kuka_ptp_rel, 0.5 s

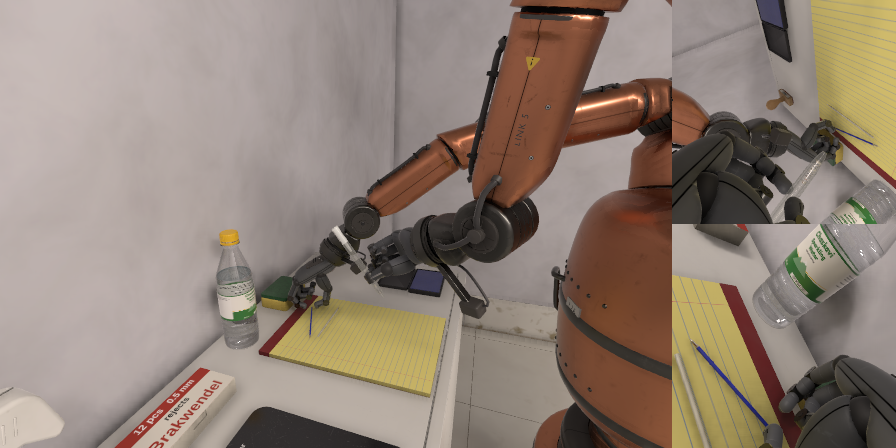R joints -21 99 -17 34 -3 18 1, 658 112 18, 0 1 -100, 92 40 0, 6, tips 15 26 90, 15 53 92, 5 36 62, -9 34 55. L joints 15 41 -12 127 -51 -51 -79, 506 228 172, 84 22 -50, -19 98 11, 1, tips 15 -28 91, 15 -47 92, 6 -36 60, -9 -34 54. Torso joints 206. Camera 350 711 425, 36 -88 -32, -93 -37 -3

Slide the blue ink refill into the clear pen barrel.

R: PTP_REL {A1 0.88, A2 2.87, A3 -0.06, A4 -4.15, A5 -0.07, A6 1.15, A7 -0.03}
R: GRIP(6.4)
L: GRIP(0.0)
